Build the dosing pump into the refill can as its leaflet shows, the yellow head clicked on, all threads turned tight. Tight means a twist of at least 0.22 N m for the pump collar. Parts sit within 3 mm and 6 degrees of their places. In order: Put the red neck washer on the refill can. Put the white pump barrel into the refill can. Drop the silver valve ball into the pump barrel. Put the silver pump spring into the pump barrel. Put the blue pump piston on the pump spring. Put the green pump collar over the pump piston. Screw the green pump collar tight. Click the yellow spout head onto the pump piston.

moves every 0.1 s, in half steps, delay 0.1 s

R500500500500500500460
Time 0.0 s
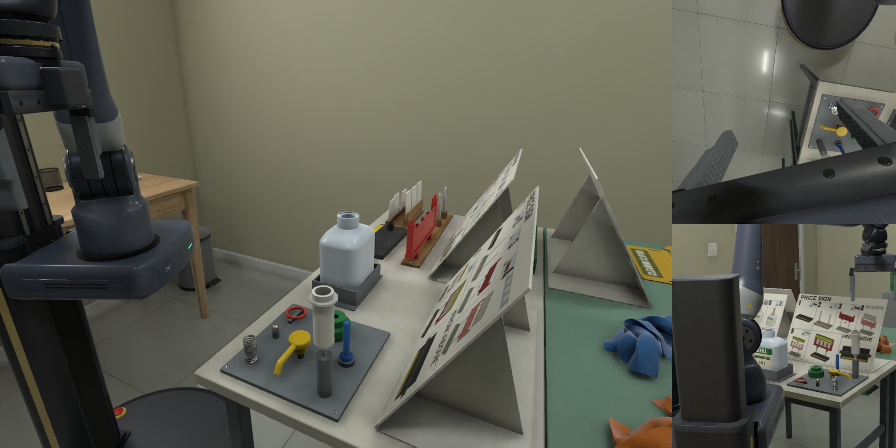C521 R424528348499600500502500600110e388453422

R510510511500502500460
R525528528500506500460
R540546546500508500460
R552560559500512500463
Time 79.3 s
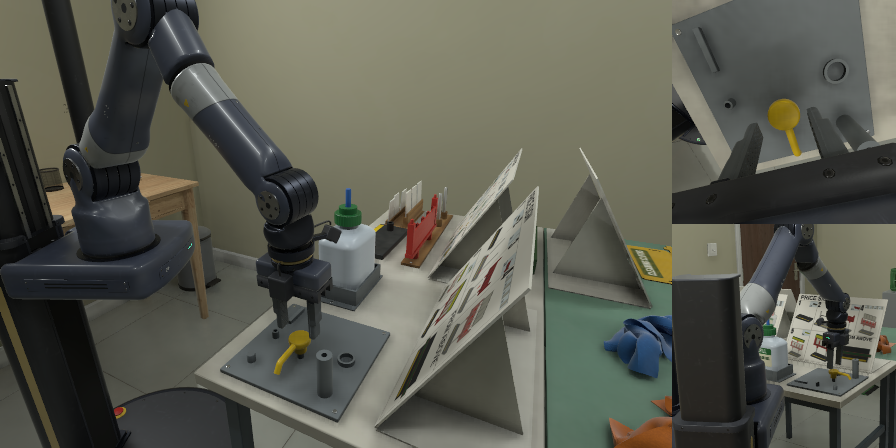C521 R484597379502600506589501455051e434476406

hold
hold
R498500502
hold
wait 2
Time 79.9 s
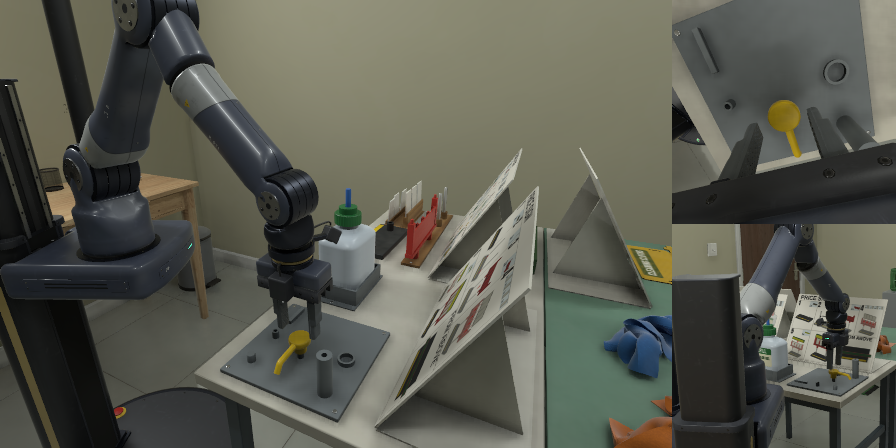C521 R484597380502600505589500454051e434476406

R498512500500498500500
R498526500
R498532500
R500526502
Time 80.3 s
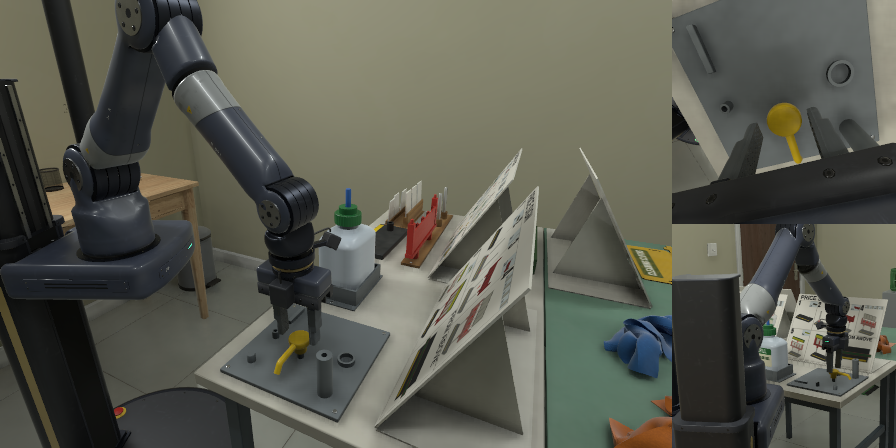C521 R484602380502600505589500455051e436479405

R498514502
hold
hold
R500498500498500500460
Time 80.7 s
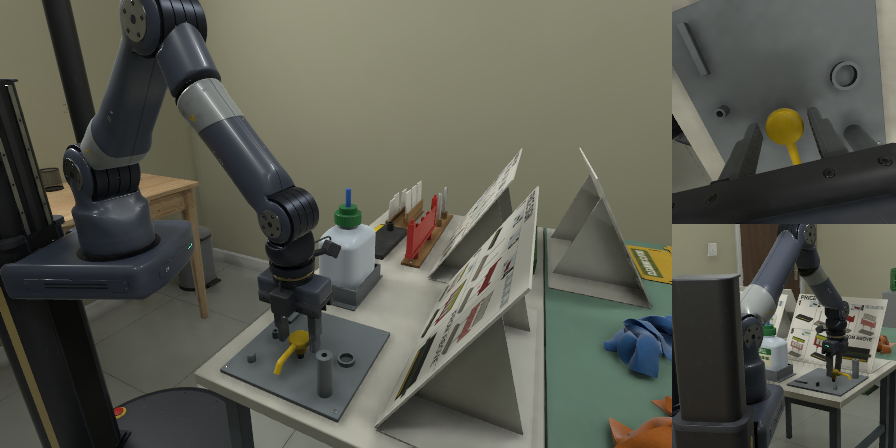C521 R484604380502600505589500455051e437480405

R500498500498500500460
R498498500500500500460
R498498500500500500460
hold
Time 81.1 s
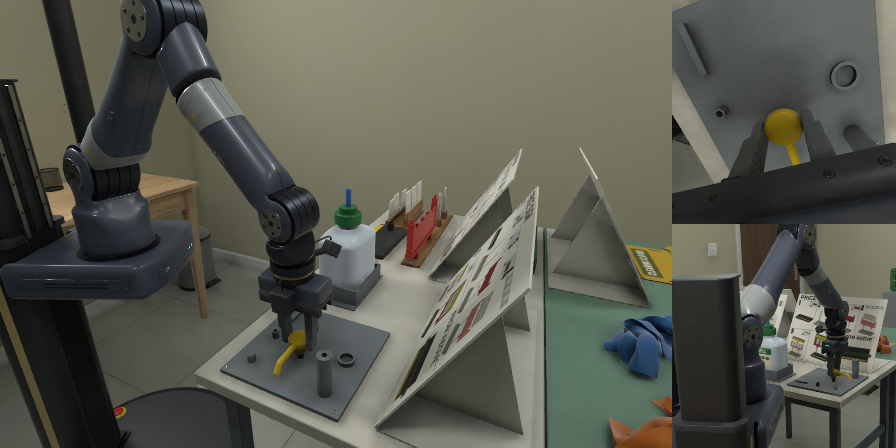C521 R484604380502600505589500455036e437480405

hold
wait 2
R498472500
R501444504
R506426525
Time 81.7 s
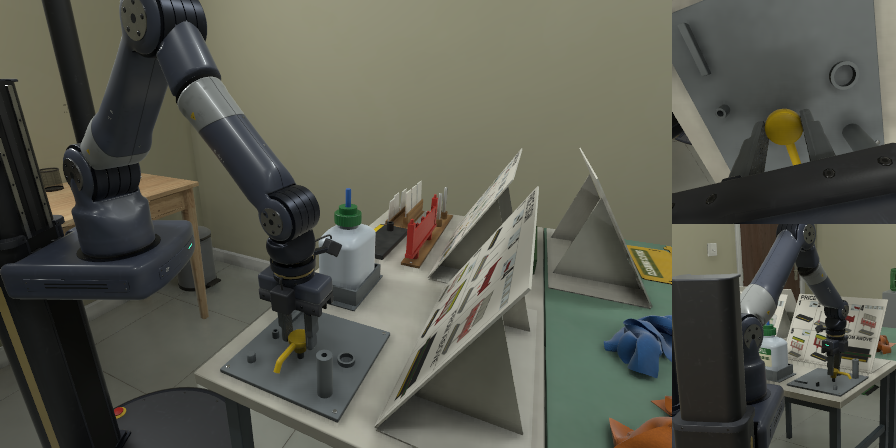C521 R484600380502600505589500455036e434477407

R516418550
R523418567498502500500
R524420573
R524424575500502502500
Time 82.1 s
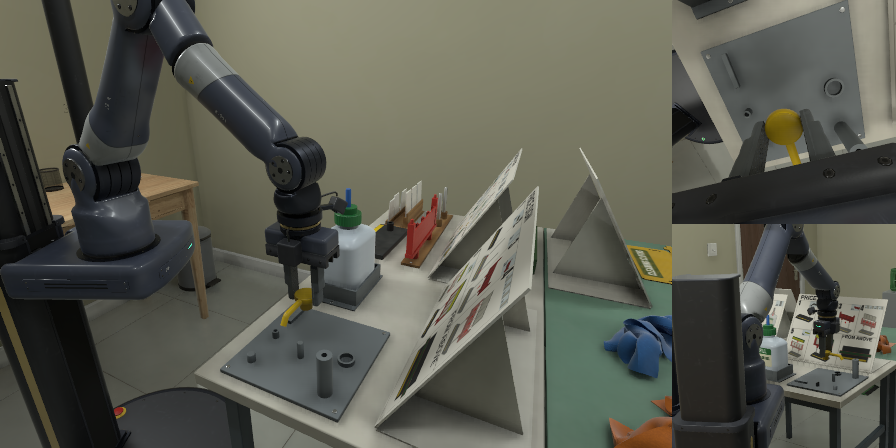C521 R488583391502600503589500454036e428468418

R526426577500502502500
R526430577498502500500
R526430577498502500500
R527430579
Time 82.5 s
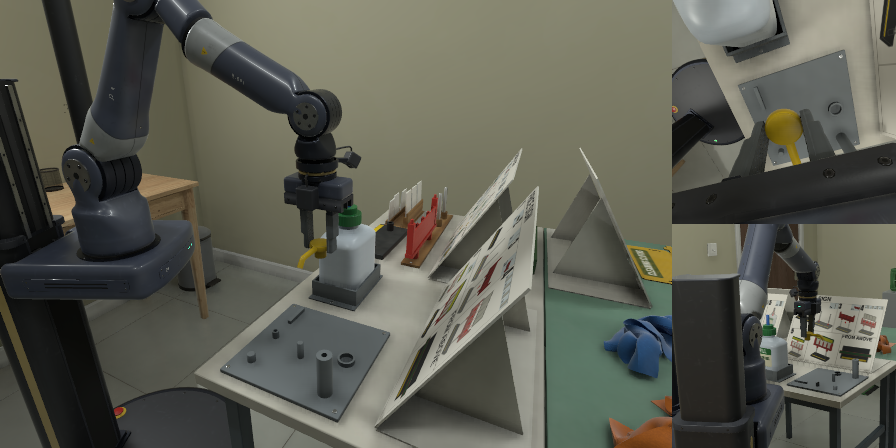C521 R494567408501600502588500453036e424463427

R525432579500502502500
R527432581
R527436583500502500500
R530444586498502500500
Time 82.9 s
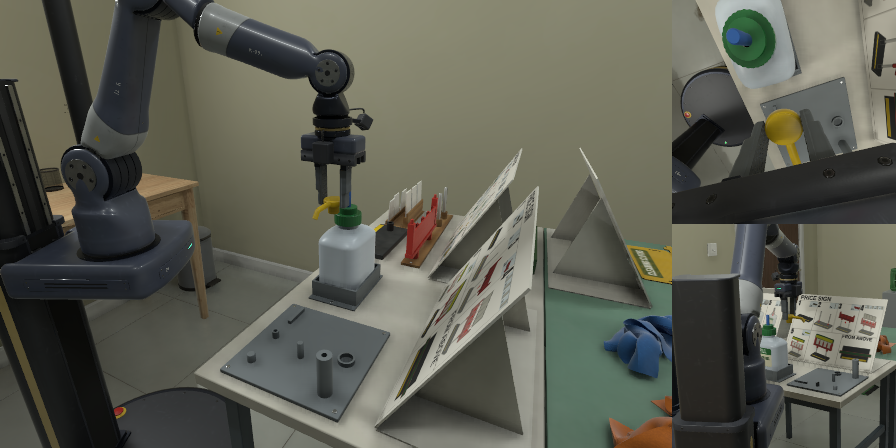C521 R499554423501600501588500452036e422461433

R528458585498502502500
R520486564
R512514537
R504516514
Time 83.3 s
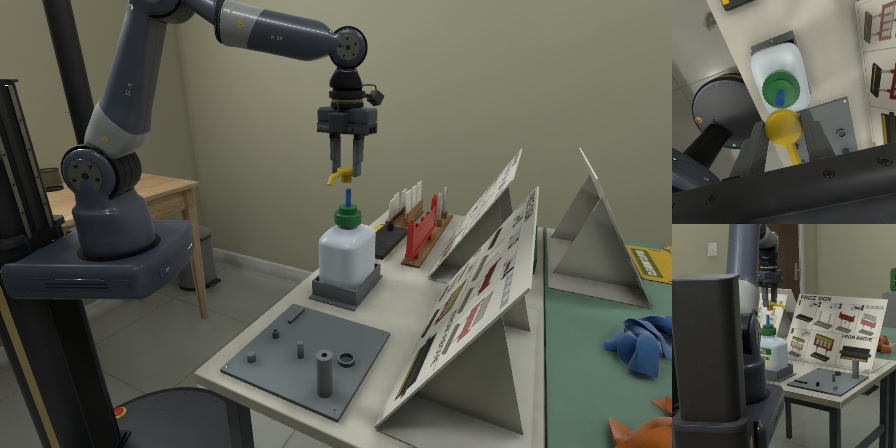C521 R505546441500600500587500451036e425463440

hold
hold
hold
hold
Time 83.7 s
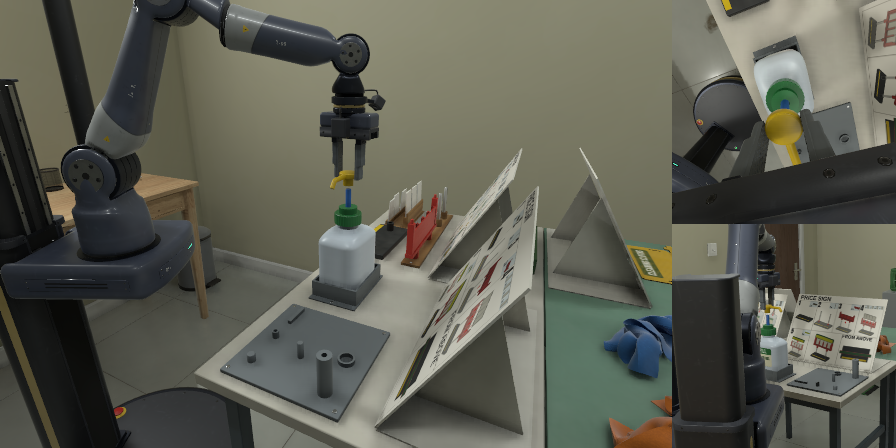C521 R506548442500600500587500451036e425463440

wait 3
R498500498
hold
hold
R498498498
R498502498500502500500
R500510498500504500500
R500516498
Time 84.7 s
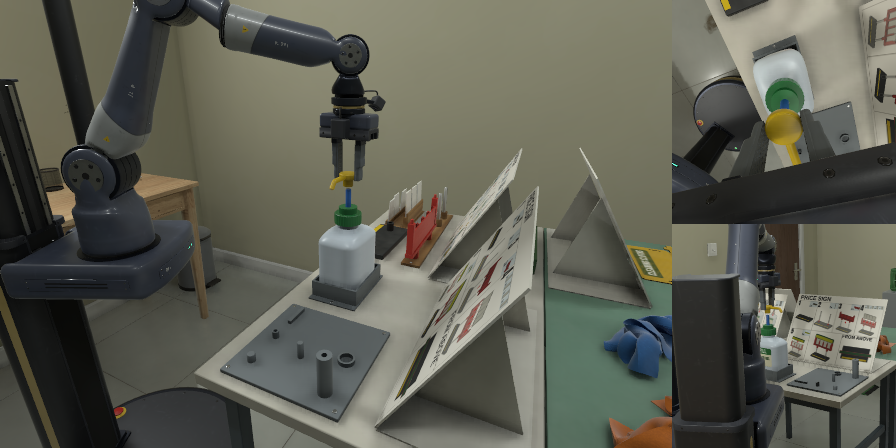C521 R506548442500600500587500450036e425463440

R500516498
R498510498
R498506498
hold
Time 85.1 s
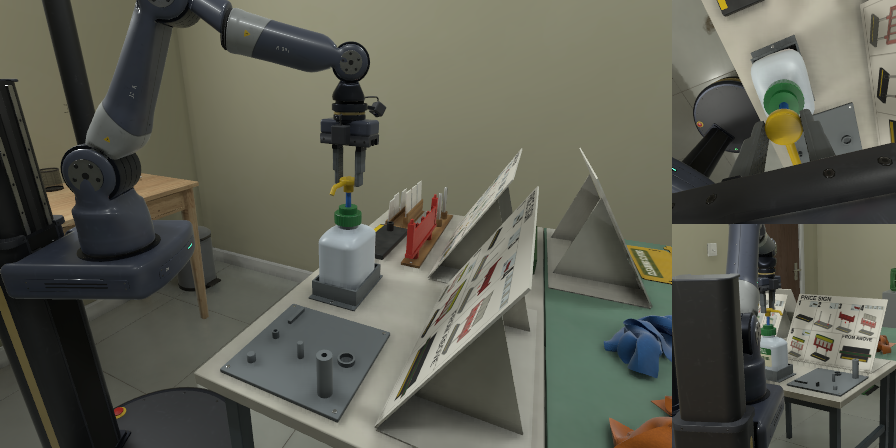C521 R506551441500600500586500449036e427464440

hold
R498508500
R498514500
R498520498
R498518498
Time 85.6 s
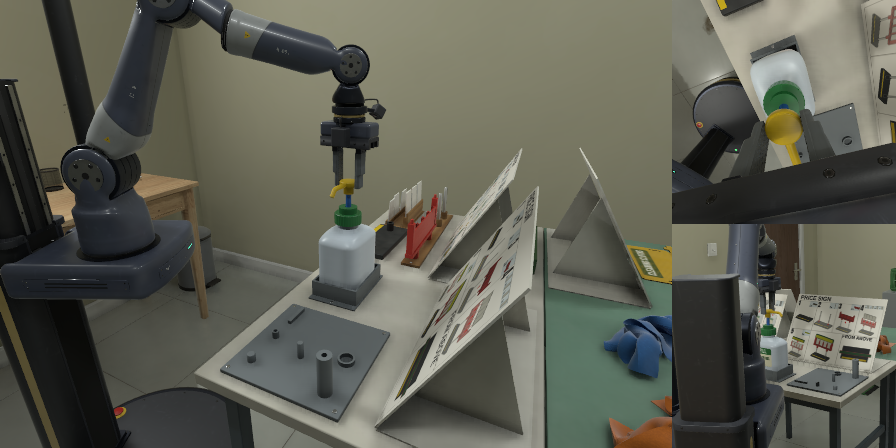C521 R506552442500600500586500449036e427464440

R498522498
R498526498
hold
hold
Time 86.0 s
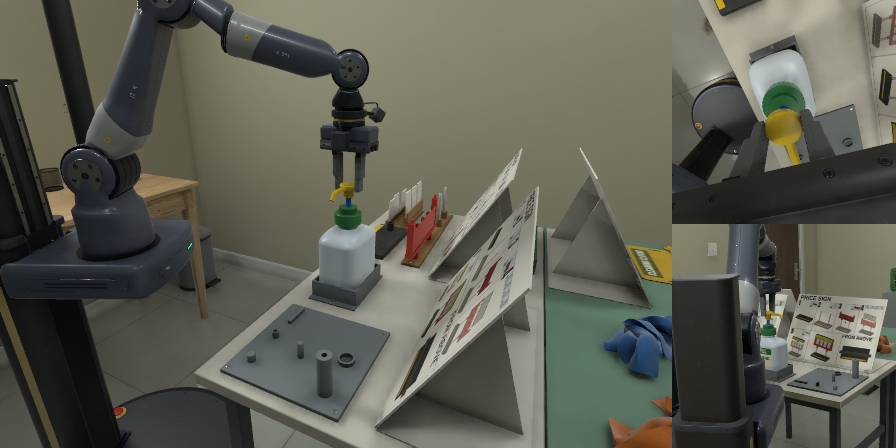C521 R506554441500600500586500449036e427464440

R498508498
R498502498500500500514
R498500498
hold
R498498500
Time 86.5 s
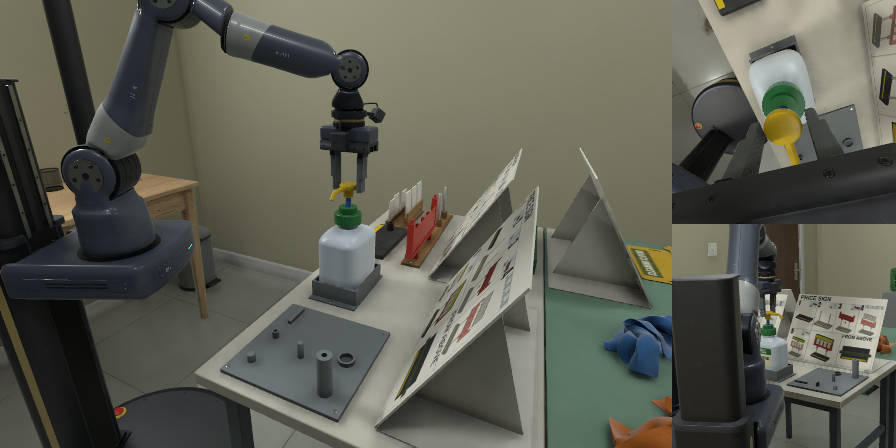C521 R506554441500600501586500449050e427464440

R498494500500500500540
R498476500500500500540
R498454498500500500540
R500430498500500500540
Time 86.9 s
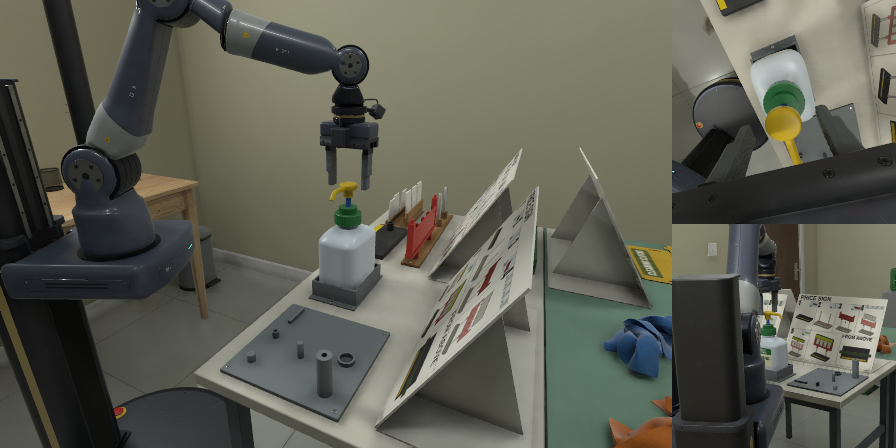C521 R506551442500600500586500449072e427464440

R498418498500500500533
R498432500
R498452500
R498478498
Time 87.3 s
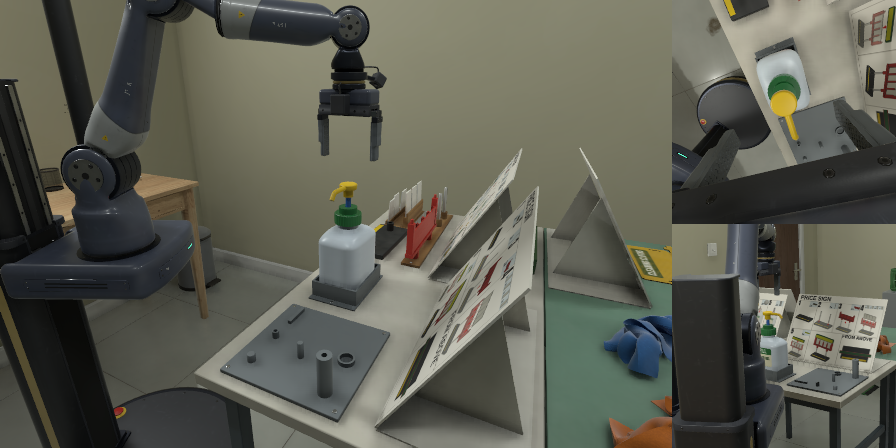C521 R506535442500600500586500449110e423461440

R498492498
hold
hold
hold
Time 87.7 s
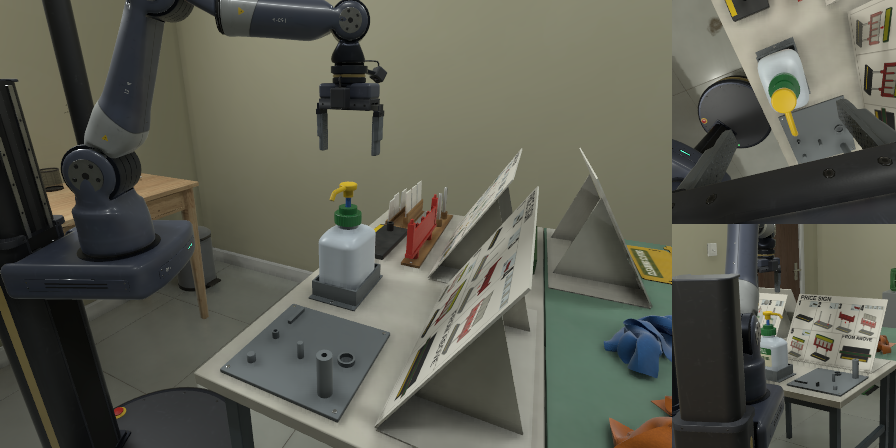C521 R506534441500600500586500449110e422461440

hold
hold
hold
hold
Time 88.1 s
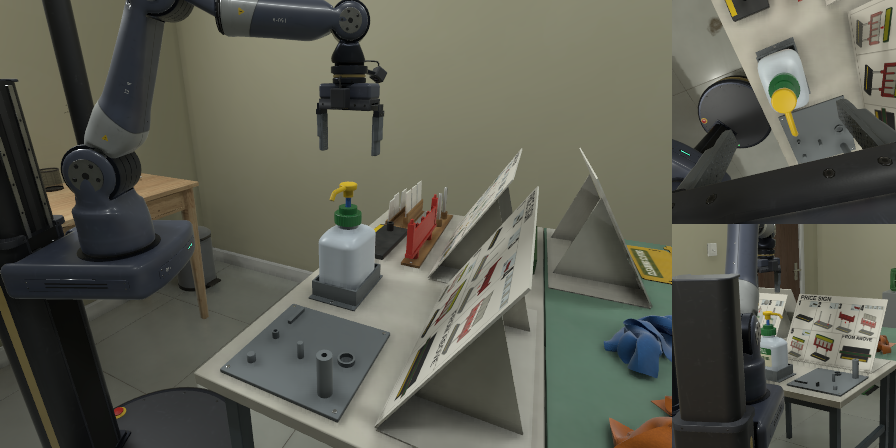C521 R506534441500600500586500449110e422461440

done
